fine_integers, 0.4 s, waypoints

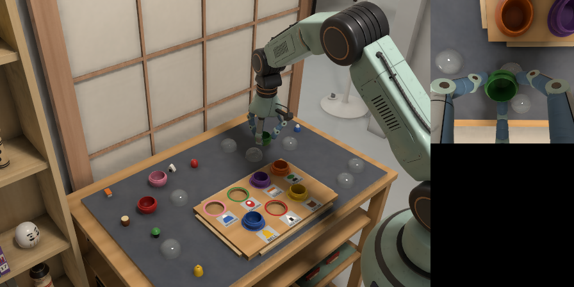R -90 -565 90, -1 -1 -100, 87 -49 0, 46, tips 0 -32 146, 27 15 146, -27 16 146. Base. Camera 727 209 861, -51 -63 -58, -78 63 0
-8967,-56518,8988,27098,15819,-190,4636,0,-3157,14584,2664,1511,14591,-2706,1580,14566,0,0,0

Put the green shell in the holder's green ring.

4479,-49394,9049,27123,15844,-84,3191,0,-2445,14357,1652,918,14254,-1750,1048,14226,1,-4,0
